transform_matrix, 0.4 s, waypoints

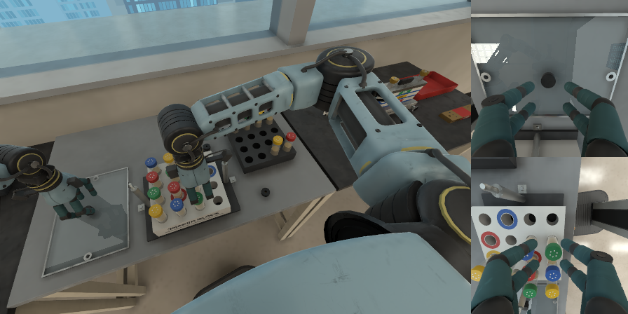R 367 -51 155, 0 0 -100, -99 13 0, 33, tips 18 -25 131, 19 24 131, -19 24 131, -19 -24 131. L 523 271 67, 0 0 -100, 99 -15 0, 43, tips 19 29 131, 19 -30 131, -19 -30 131, -19 30 131. Base. Camera 120 -31 609, 53 -27 -81, -45 -89 0
right matrix: -0.126 -0.992 0.004 0.367 -0.992 0.126 -0.001 -0.051 0.001 -0.004 -1.000 0.155; gripper: 0.033; thumb: 0.018 -0.025 0.131; index: 0.019 0.024 0.131; middle: -0.019 0.024 0.131; ring: -0.019 -0.024 0.131
left matrix: 0.145 0.989 0.000 0.523 0.989 -0.145 -0.004 0.271 -0.004 0.001 -1.000 0.067; gripper: 0.043; thumb: 0.019 0.029 0.131; index: 0.019 -0.030 0.131; middle: -0.019 -0.030 0.131; ring: -0.019 0.030 0.131
base: 0.000 0.000 0.000

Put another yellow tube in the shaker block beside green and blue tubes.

right matrix: -0.127 -0.992 0.001 0.392 -0.992 0.127 -0.002 -0.155 0.002 -0.002 -1.000 0.176; middle: -0.019 0.025 0.131
left matrix: 0.145 0.989 0.000 0.523 0.989 -0.145 -0.002 0.270 -0.002 0.001 -1.000 0.068; thumb: 0.019 0.030 0.131; ring: -0.019 0.029 0.132
